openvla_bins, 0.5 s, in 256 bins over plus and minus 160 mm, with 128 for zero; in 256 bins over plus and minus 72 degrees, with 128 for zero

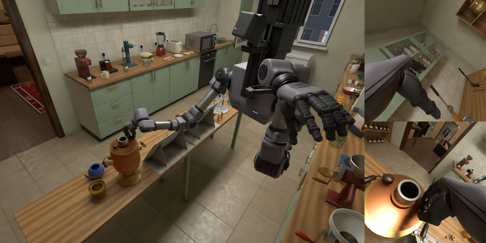R -326 99 1247, -3 83 56, -80 -35 48, 26, tips 14 27 124, 22 68 125, 5 68 125, -11 40 61, -27 38 55. L 263 34 415, 14 97 -20, 9 19 98, 96, tips 15 12 123, 26 -105 124, 5 -106 125, -16 -106 122, -40 -102 103. Base. Camera 1117, 4 -83 -55

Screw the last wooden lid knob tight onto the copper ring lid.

128 127 128 129 101 111 14 129 135 127 128 124 128 128 124 127 128 128 129 128 128 129 128 128 128 128 128 128 255 128 128 128 128 128 128 128 128 128 128 128 128 128 128 128 128 128 128
